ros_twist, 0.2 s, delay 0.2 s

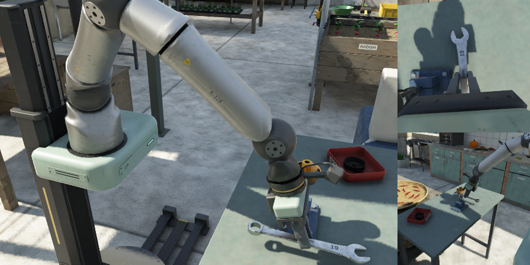R 625 -146 49, 35 1 -94, 3 -100 0, 19. Camera 625 -705 576, -32 82 -48, 93 36 -2

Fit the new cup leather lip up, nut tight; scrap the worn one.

twist: {linear: {x: 0.000, y: -0.002, z: -0.040}, angular: {x: 0.00, y: 0.00, z: -0.01}}
gripper: {position: 0.000}
